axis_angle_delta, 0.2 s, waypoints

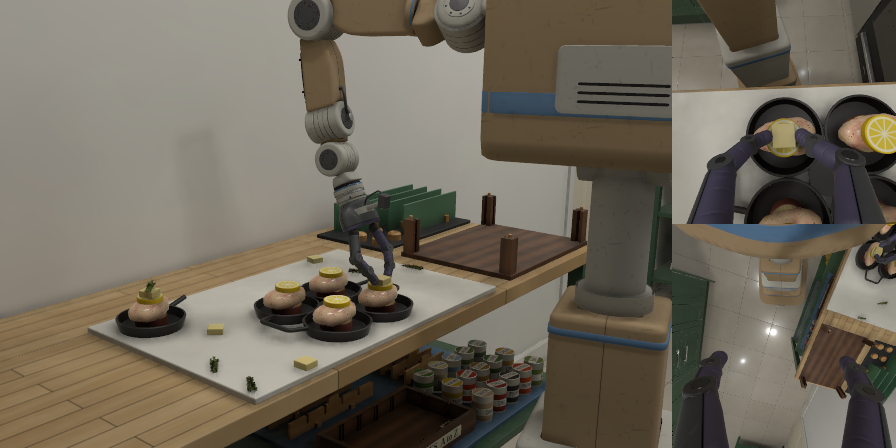R 283 29 536, 0 0 -100, 0 100 0, 126, tips 0 -74 146, 0 74 147. L -7 424 86, -12 -44 -89, -96 26 0, 24, tips 0 20 146, 0 -20 146. Base. Camera -1359 -126 544, 88 42 -24, 43 -90 0

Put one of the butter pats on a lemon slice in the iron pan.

right position: 0.0 0.0 0.0; rotation: 0.64 -0.77 0.05 0.1
left position: 0.0 0.0 0.2; rotation: 0.22 -0.21 0.95 0.2; gripper: 2.4; thumb: 0.0 0.2 0.0; index: 0.0 -0.1 0.0
base: 0.0 0.0 0.0
